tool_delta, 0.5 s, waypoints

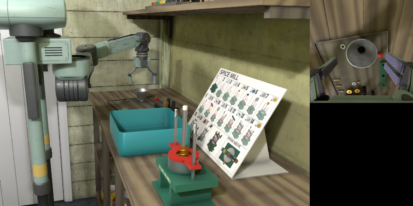R -68 340 1721, 0 100 0, 96 0 29, 118. Base. Camera 448, 0 25 97, 100 -1 0

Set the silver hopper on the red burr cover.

R500501543500500500500 B500500500
